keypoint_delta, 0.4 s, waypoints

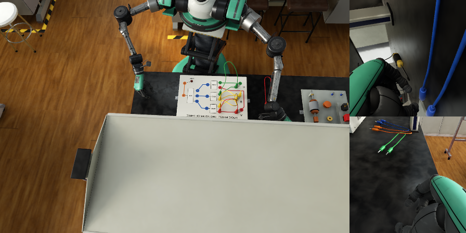R -259 1332 723, 48 85 -22, -42 0 -91, 19, tips 15 23 124, 15 70 125, 6 44 75, -10 40 66, -21 39 60. L 564 1362 460, 84 55 -2, 1 1 100, 10, tips 15 -29 124, 15 -64 125, 6 -44 74, -10 -40 66, -22 -39 60. Base. Camera 1396, -8 92 39, 100 8 0

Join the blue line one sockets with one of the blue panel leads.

R500500500502500504498500496t500500500i500500500m500500499r500500500l500500500 L499525498501499508502499499t500500500i500499500m500500500r500500500l500500500 B500500500
